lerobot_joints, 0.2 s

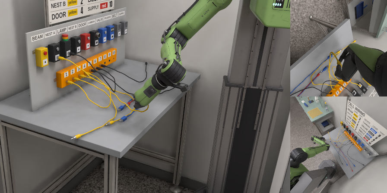R joints -11 40 99 -109 9, 233 -496 124, -82 -37 -44, 57 -56 -60, 3, tips 17 35 106, 18 59 107, 7 45 63, -10 43 56. Torso joints 893. Base. Camera 1477 -374 676, -91 -8 -40, -11 99 6
{"j1.pos": -10.8, "j2.pos": 39.8, "j3.pos": 99.1, "j4.pos": -108.9, "j5.pos": 8.9, "grip.pos": 3, "thumb_x.pos": 16.7, "thumb_y.pos": 34.6, "thumb_z.pos": 105.8, "index_x.pos": 18.2, "index_y.pos": 59.4, "index_z.pos": 107.3, "middle_x.pos": 6.5, "middle_y.pos": 45.1, "middle_z.pos": 62.7, "ring_x.pos": -9.9, "ring_y.pos": 43.0, "ring_z.pos": 55.7, "t1.pos": 893.2, "forward.pos": 0.0, "left.pos": 0.0, "turn_left.pos": 0.0}

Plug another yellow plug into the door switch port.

{"j1.pos": -10.9, "j2.pos": 39.9, "j3.pos": 99.2, "j4.pos": -108.8, "j5.pos": 9.0, "grip.pos": 0, "thumb_x.pos": 17.2, "thumb_y.pos": 42.0, "thumb_z.pos": 102.0, "index_x.pos": 20.0, "index_y.pos": 52.2, "index_z.pos": 103.2, "middle_x.pos": 6.6, "middle_y.pos": 45.2, "middle_z.pos": 62.0, "ring_x.pos": -9.9, "ring_y.pos": 43.0, "ring_z.pos": 55.8, "t1.pos": 893.2, "forward.pos": 0.0, "left.pos": 0.0, "turn_left.pos": -1.4}
